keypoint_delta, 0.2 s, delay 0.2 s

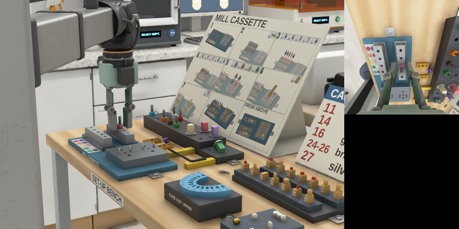R -116 336 1216, 0 100 0, 87 0 49, 23. Camera 390, 0 25 97, 100 1 0

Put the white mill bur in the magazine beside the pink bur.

R508468507
